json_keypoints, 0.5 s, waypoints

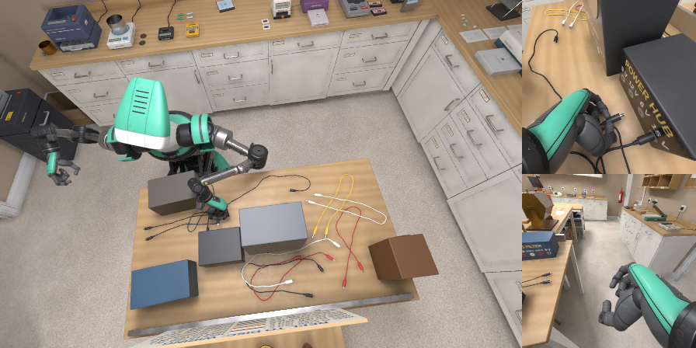R 323 -358 203, 29 45 -84, 89 -45 7, 14, tips 17 26 106, 17 68 108, 6 43 74, -10 40 66, -21 40 59. L 537 241 29, 48 -25 -84, 1 -96 29, 1, tips 17 -35 106, 18 -57 108, 6 -45 62, -10 -43 55, -23 -42 50. Base. Camera 837 471 1110, -43 0 -90, 11 99 -5
{"right": {"points": [288.2, -412.3, 304.2, 308.4, -350.1, 202.1, 338.6, -365.6, 204.4], "thumb": [17.0, 26.5, 106.3], "index": [17.1, 67.9, 108.1], "middle": [6.2, 43.1, 73.7], "ring": [-9.7, 40.2, 65.9], "little": [-21.4, 39.5, 59.2]}, "left": {"points": [479.2, 271.3, 129.6, 536.6, 231.2, 31.6, 536.5, 251.0, 25.6], "thumb": [17.3, -35.1, 106.3], "index": [18.5, -56.6, 107.9], "middle": [6.3, -44.9, 61.7], "ring": [-10.1, -43.5, 55.4], "little": [-22.6, -41.7, 50.5]}, "base": [0.0, 0.0, 0.000]}

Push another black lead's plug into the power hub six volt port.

{"right": {"points": [399.3, -266.0, 298.6, 417.0, -195.1, 201.9, 449.3, -204.5, 206.9], "thumb": [16.9, 26.4, 106.3], "index": [16.7, 67.7, 108.0], "middle": [6.2, 43.4, 73.4], "ring": [-9.8, 40.2, 65.8], "little": [-21.2, 39.5, 58.9]}, "left": {"points": [479.3, 271.5, 129.5, 536.6, 231.6, 31.4, 536.5, 250.8, 25.6], "thumb": [17.3, -45.1, 102.3], "index": [21.5, -42.6, 96.9], "middle": [6.3, -44.9, 62.7], "ring": [-10.3, -43.5, 55.4], "little": [-22.3, -41.6, 50.5]}}
